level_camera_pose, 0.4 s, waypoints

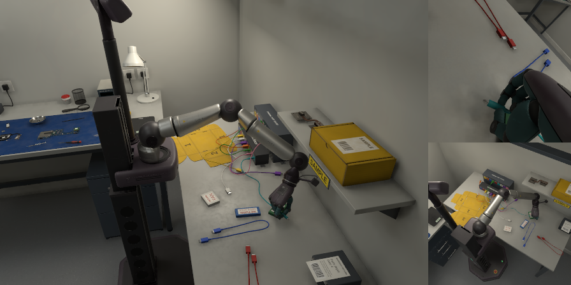R 246 949 935, 7 99 -9, -79 0 -62, 0, tips 18 36 105, 19 55 107, 7 44 64, -10 41 57, -21 40 52. Base. Camera 1819, -2 53 85, 100 4 0
R561737484507599491421500438000t500500500i500500500m500500500r500500500l500500500 B500500500

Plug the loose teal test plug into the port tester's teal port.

R560736485507599491423500437000t502514493i503487492m500501499r499503498l500501499
